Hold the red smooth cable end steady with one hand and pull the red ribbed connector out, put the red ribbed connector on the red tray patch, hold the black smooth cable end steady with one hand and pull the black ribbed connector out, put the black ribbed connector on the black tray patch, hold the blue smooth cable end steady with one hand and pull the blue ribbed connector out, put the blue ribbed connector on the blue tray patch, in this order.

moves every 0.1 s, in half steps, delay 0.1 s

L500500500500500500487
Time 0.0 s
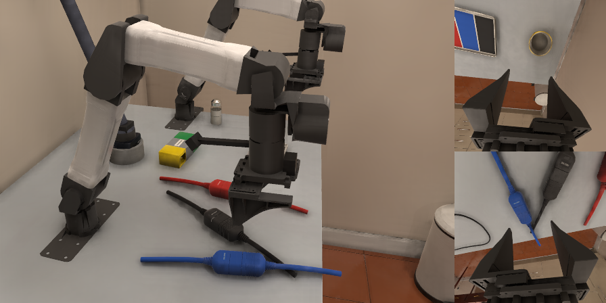C529 R510612396501600501528499596075 L550612538500600499526501597075

R498502520498502497500 L494496489496500501500
R494504551492502493500 L486492476491500502500
R490504590488506484500 L471486454483500504500
R489506624480510475500 L455478434477500506500
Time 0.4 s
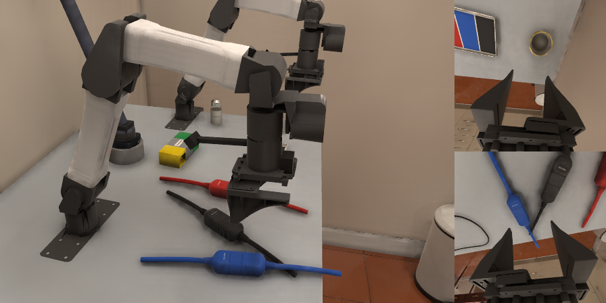C529 R508612400501600500526500597075 L549612537500600498527502596062

R488510645478514463500 L441472414471498508500
R491518656478518453500 L434466402465496510500
R493526661480520447500 L430462392460496511500
R498532661485522440500 L427458387459496512500
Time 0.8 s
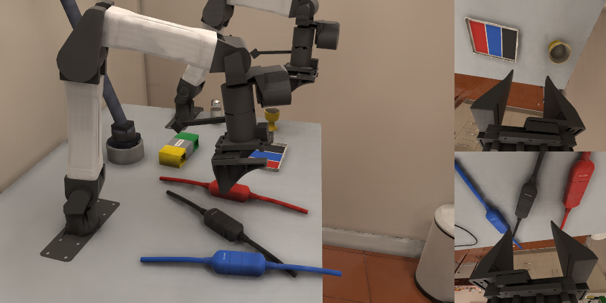C529 R502615426516598490524506597075 L540607525497599484529516594062

R505536647490524436500 L428456381457496514500
R510540628494522438500 L429454375457496514500
R520542592499522447500 L433456377458496515500
R528544554 L438458383460496514500
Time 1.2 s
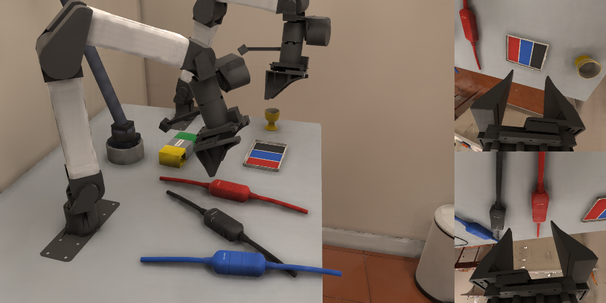C529 R498621445535593485526506596075 L531602511492595469529532590062

R533536525 L446464397463496514500
R530524509 L453466412467496513500
R525514506 L468472434473496511500
L481480457
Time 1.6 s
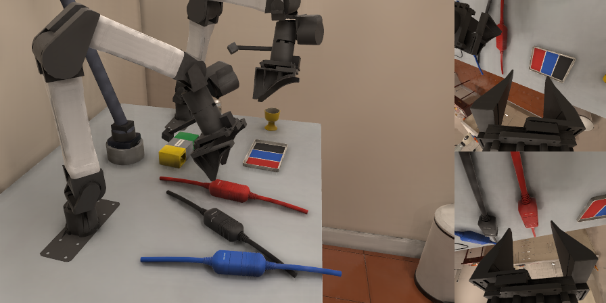C529 R500627449544588483533502595075 L522598497486588455527547584062

hold
R510500500501504494500
hold
L499494493
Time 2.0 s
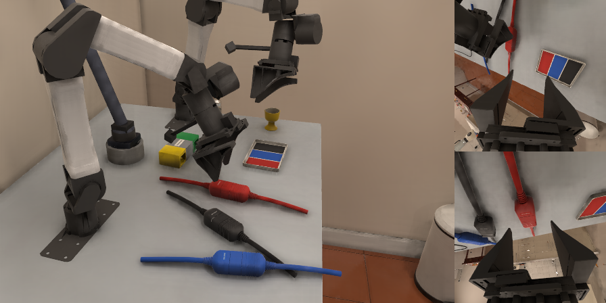C529 R501627450546587483533501594075 L521597494485586451525552582062

R512508493
R523520487500504497500
R528540483502506499500
R526558484500506500500
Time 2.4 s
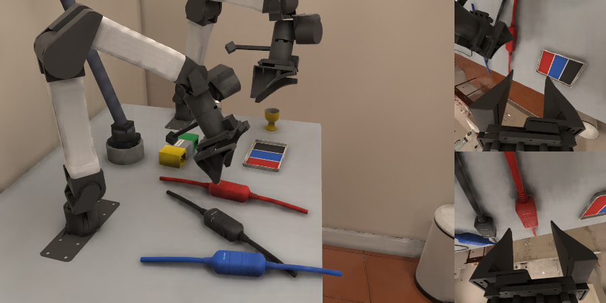C529 R502628448545587482535501593075 L521596494485586450525552582062

R521564491
R518558501503500498460
R515542506505498496460
R516522510505498493460
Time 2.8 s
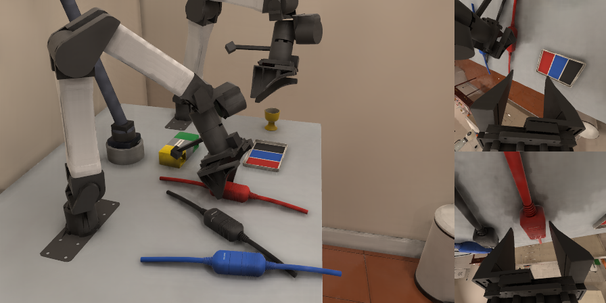C529 R504638446543588480538502592047 L521596494485586450524552582062

R511510507502498496460
R507506502500498497490
R507492502500498497490 L494488487494500502500
R508468504500498497490 L486478473490500503500
R503436513511498494500 L475466456483500504500
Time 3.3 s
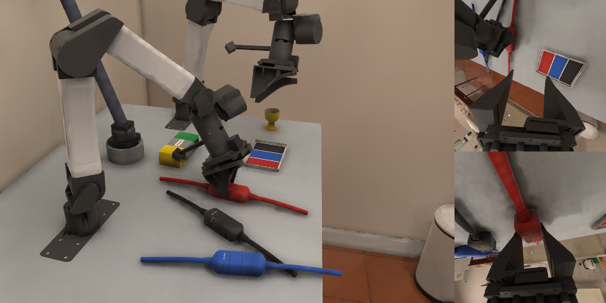C529 R505639447544588481538501593037 L521596493485585450525552582062

R494404528527498489500 L466458438477498506500
R480386542547496483500 L460456427472498507500
R468382556565494479500 L457456417469498509500
R462384571578492476500 L460464414470498511500
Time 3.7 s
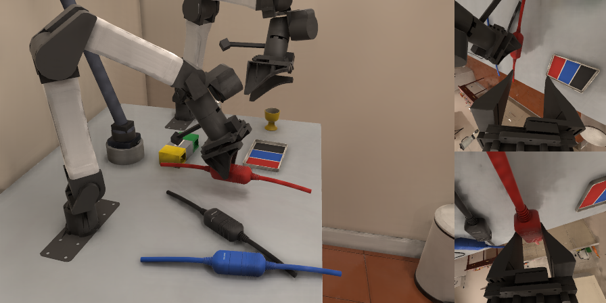C529 R504623450553584496536482592037 L515591485482580442525560576062

R461390582584490474500 L464470416472498510500
R469394589586490473500 L472484423476498509500
R477398587583488472500 L480500434
R489414573569490478500 L489508448
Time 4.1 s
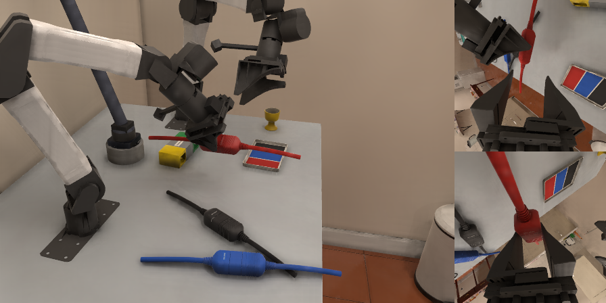C529 R498611458561576523529451582037 L509589476478574436523568570062

L497510461
R506456536 L502508473
R509470524
R508478517
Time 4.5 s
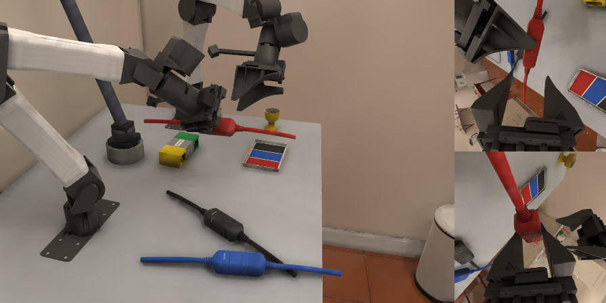C529 R496604464564565540523433571037 L508591471478571433522570568062

hold
hold
L496510488496496501500
L487524474494494499500
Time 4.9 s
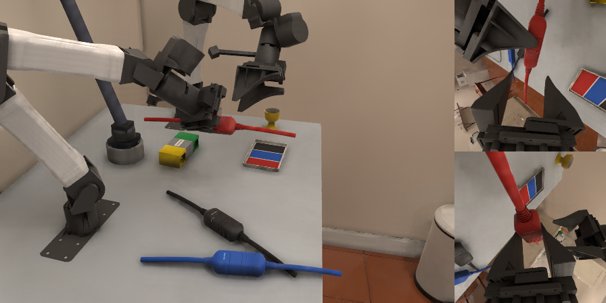C529 R496603465564565541523432570037 L508591470479571433522571567062

L479540458489490496500
L481550441485486491500
L490550433484486490500
L502540432486486488460
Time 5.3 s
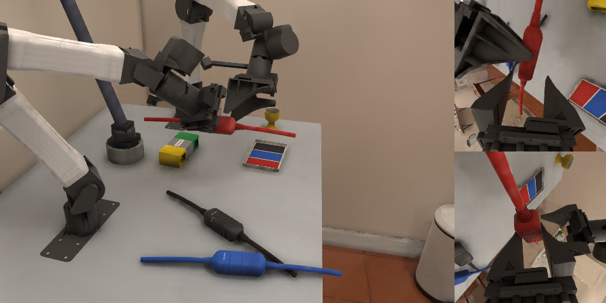C529 R496603465564565541523432570037 L503599467479570432520571567062

L511522443487488490460
L515510458489492493460
L517512479497492492470
hold
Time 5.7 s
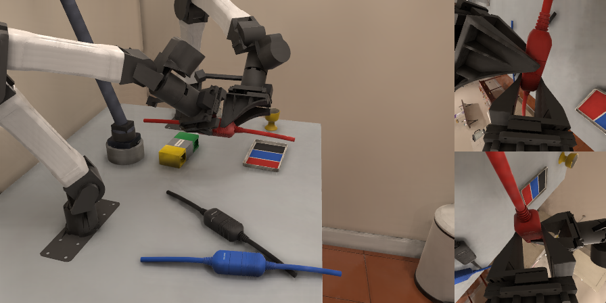C529 R496604464563566540525434571037 L501602460481566428520575563030

R490484523513490500500 L551500480496484483500
R453500535517478515500 L596492470489472468500
R418512548521468529500 L644480459485460453500
R382522561523456545500 L683468451480450439500
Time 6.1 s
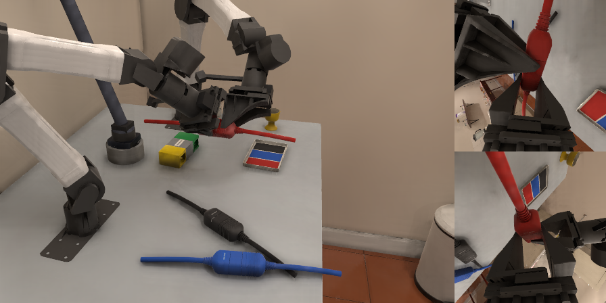C529 R496604463564566539525434571037 L503602460482566427519575563029

R354528568526450558500 L710458445477444429500
R334532571528444567500 L728452443473438422500
R324532569531440570500 L736450440472436417500
R320530567532440572500 L736450437471434416500
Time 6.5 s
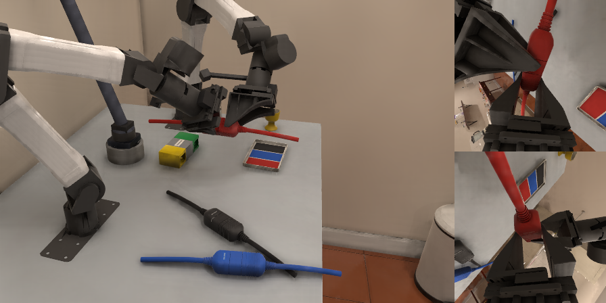C529 R496605464565566538524435572037 L506601461482566427519575564029

R500500500500500500500 L500500500500500500500
hold
hold
hold
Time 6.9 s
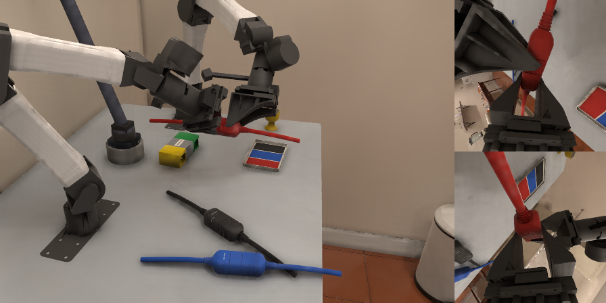C529 R498604464568563537524434571037 L505601461479566428518575563029

hold
R477506487492506512500 L510500484494506499500
R470504472484520515500 L505500468488518504500
R464504455476534522500 L497498448480534511500
R457506442473544527500 L489496438476544514500
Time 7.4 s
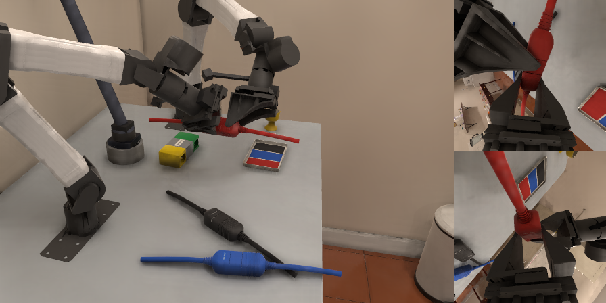C529 R498604463569564533526435571037 L504601460475564428519577561029

R454506437471550531500 L484498428471550515500
R452508436471550531500 L483500427471550515500
R452510443478540527500 L486502434477536510500
R454510455489524522510 L490502446485520504500
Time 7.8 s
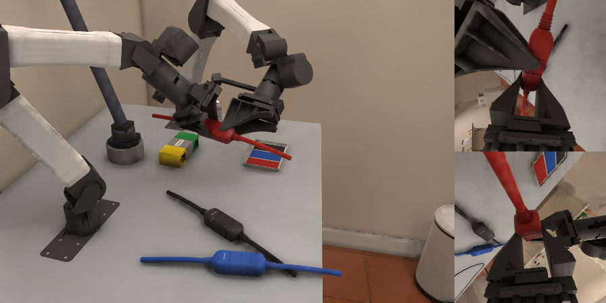C529 R496602455569573506549448570037 L500600450451552430524585546029

R460510473 L498502466
R469508484
hold
R486506498
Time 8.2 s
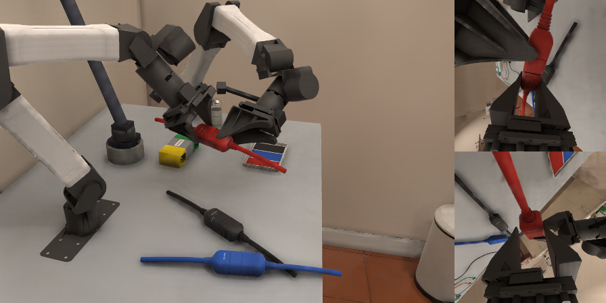C529 R491603449564577495559455567047 L499601444444547432527588538029

R479508506
R473508511
R473508511
R481506505500504503460
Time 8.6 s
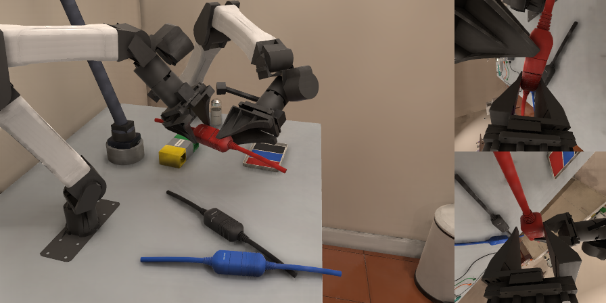C529 R489603451563578497558456568047 L499601444444547432527588538029

R490506497500506503460
R490508490497504505463
hold
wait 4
R490508490497504505511
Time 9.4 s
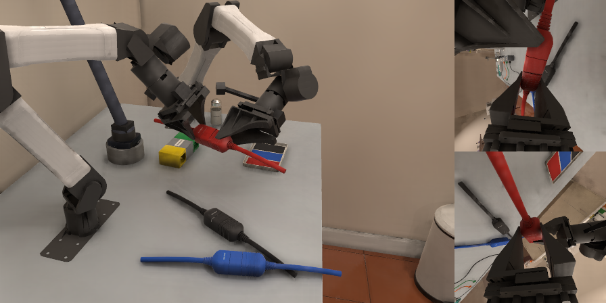C529 R489603452563578498559454567037 L499601444444547432527588538029

hold
hold
hold
R504504489
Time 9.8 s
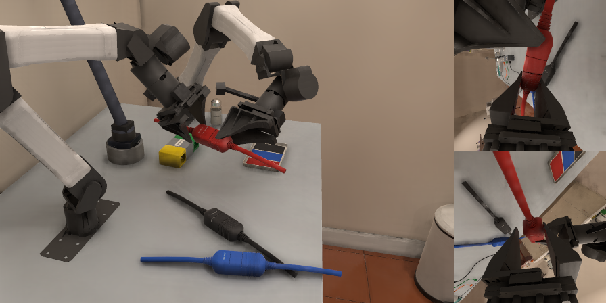C529 R488603451562578497559456567048 L499601444444547432527588538029

R518508478
R524508473
L502496499
R512506486494496499460
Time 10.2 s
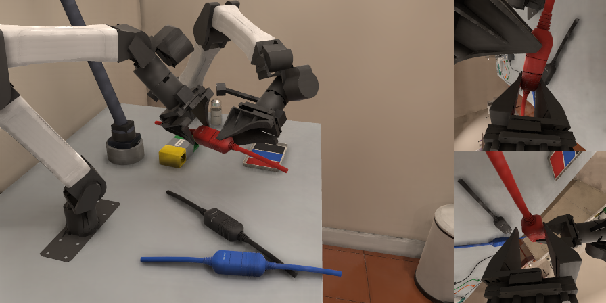C529 R490604449561579496562455565048 L499601443445547431529588538029

R504504492494496499460
R501504494496496501460
R494508489492498503490
R480514501497492510490 L511498494499498498500
R455524518505484522490 L538504480492492486500
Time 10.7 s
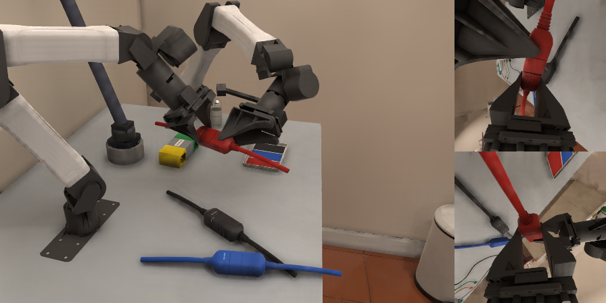C529 R492604449563578498560454565038 L500601443445547431529588538029

R432532534515474534500 L568510464485486471500
R410538544522466547500 L600512449480478459500
R389540553528458557500 L627510435474474449500
R372538561534454565500 L651506423471470441500
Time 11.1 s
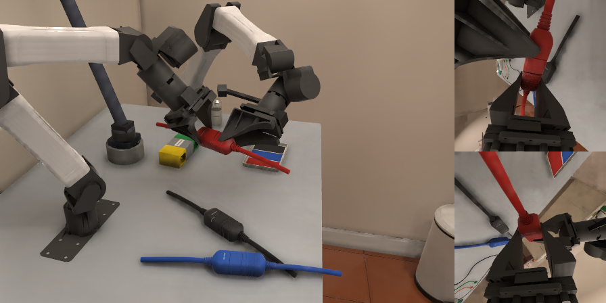C529 R492604449562578498560454566038 L501602442446548430529588538029

R355538572541450574500 L669502414468468434500
R337536581548446582500 L685502408464464426500
R325536589550444588500 L687502410464460423500
R319536593553442588500 L679502416
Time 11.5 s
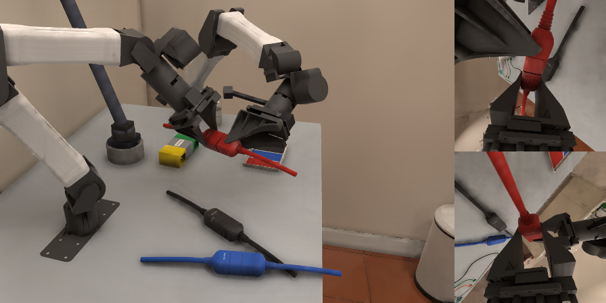C529 R494605447562578496560456567037 L506602439447548430530588537029

R500500500500500500500 L500500500500500500500
L498500501
hold
hold
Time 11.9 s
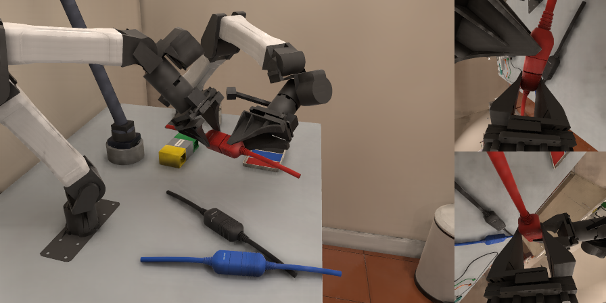C529 R496604446563577496560455566037 L506602439445547431530588536029

hold
R478510502500494510500 L523504494498494491500
R445522521508482527500 L555506476490484477500
R403534539518468545500 L593508454479472461500
R356542551528456564500 L633502430469460442500
R308544561539444584500 L671494407459446426500
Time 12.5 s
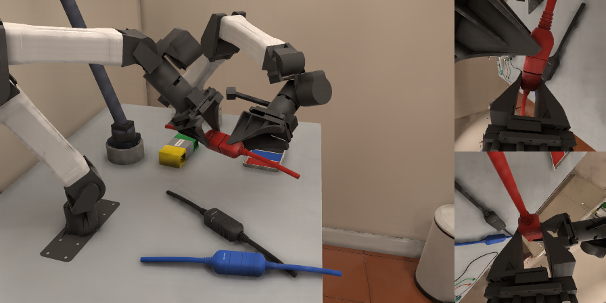C529 R496604446564577495559454566037 L506602439445547431529588537029

R268544568548438602500 L702484390451432413500
R229540578557434616500 L728476379444420401500
R198534587562434629500 L753464372441408394500
R174526591568434640500 L777452369437398389500
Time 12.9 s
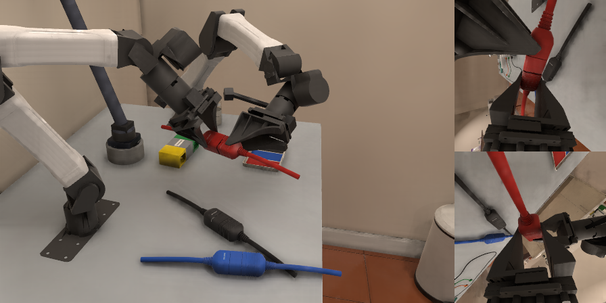C529 R492605443562579497557458570037 L506602437449546427526589538029

R501500502500500500500 L500498503500502500500
hold
hold
L359502574
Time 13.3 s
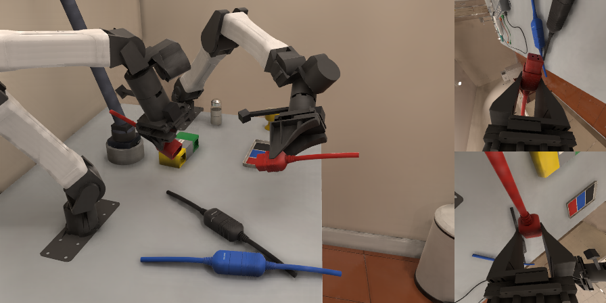C529 R471609450532593517558466574037 L524602427478545414542584533029

hold
hold
hold
L492496506
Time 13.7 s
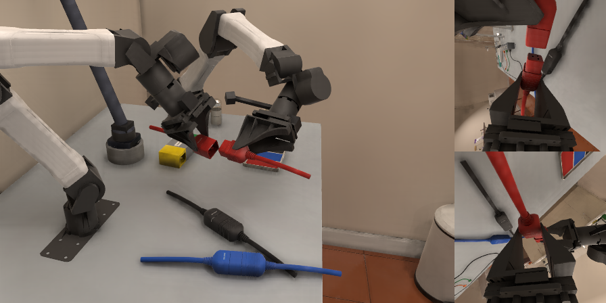C529 R491606444560580498558459571037 L507603436451547427527588538029

hold
R508504501496498498500 L501498507501502502500
R513530510485488504500 L521504529515494493500
R519560518472478512500 L545512556532488485500
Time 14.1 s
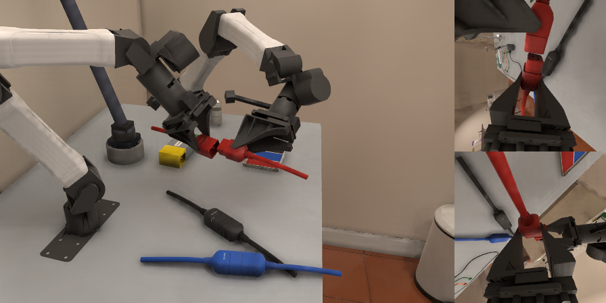C529 R491606443560580497558459571037 L507603437450547427526588539029

R533592522458468521500 L565528591554480475500
R545612521450460524500 L575544622572476465500
R555622515449458523500 L567560648590474462500
R556620512454458519500 L559566667600476459500
